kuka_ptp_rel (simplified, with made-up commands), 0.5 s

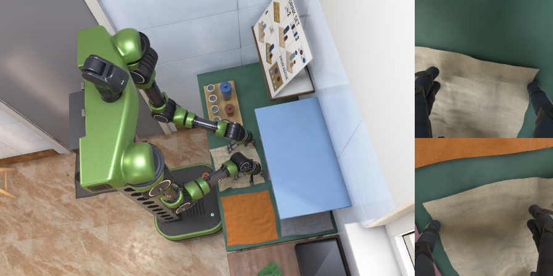R joints -26 -4 83 -20 -53 -140, 419 -79 26, -15 2 -99, -98 11 15, 126, tips 0 -74 146, 12 73 147, -12 72 147. L joints -25 -6 84 -18 -51 -144, 415 85 26, -15 -1 -99, 99 5 -15, 126, tips 0 74 145, 12 -72 147, -12 -73 147. Torso joints 758. Base. Camera 350 -612 1825, -6 40 -91, 98 -16 -13

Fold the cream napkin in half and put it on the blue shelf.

R: PTP_REL {A1 -0.59, A2 -2.34, A3 4.52, A4 -0.32, A5 -1.11, A6 -0.19}
R: GRIP(116.7)
R: SET_thumb({thumb_x 0.0, thumb_y 6.0, thumb_z -0.2})
R: SET_index({index_x 0.0, index_y -3.9, index_z 0.0})
R: SET_middle({middle_x 0.0, middle_y -4.9, middle_z 0.1})
L: PTP_REL {A1 -0.96, A2 -2.20, A3 4.37, A4 -0.83, A5 -1.41, A6 0.85}
L: GRIP(105.3)
L: SET_thumb({thumb_x 0.0, thumb_y -2.1, thumb_z 0.0})
L: SET_index({index_x 0.0, index_y 2.3, index_z -0.4})
L: SET_middle({middle_x 0.0, middle_y 2.3, middle_z -0.4})
